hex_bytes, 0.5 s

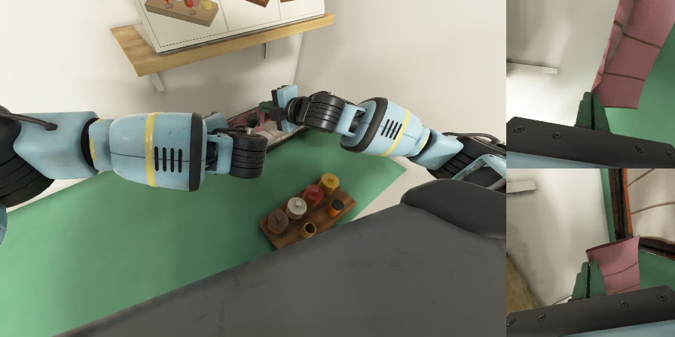R 33 314 463, -58 39 71, 23 92 -31, 2. L -133 310 343, -58 40 71, 25 92 -31, 2. Base. Head -19 54. Camera 483, 0 81 58, 100 0 0

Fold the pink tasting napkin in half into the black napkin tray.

7FD807801800800800F91800800800800800800F927BA63D55E800800
